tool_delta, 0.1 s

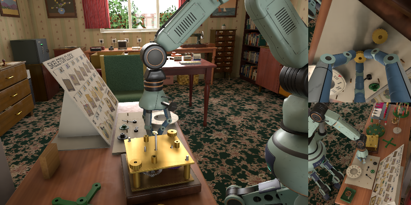R -7 334 653, -1 100 -1, -99 -1 -13, 19, tips 0 -16 146, 16 9 146, -15 9 146. Base. Camera 360, -1 33 94, 100 2 0

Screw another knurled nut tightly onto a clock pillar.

R500500495500500500485t500512495i484491491m515492492
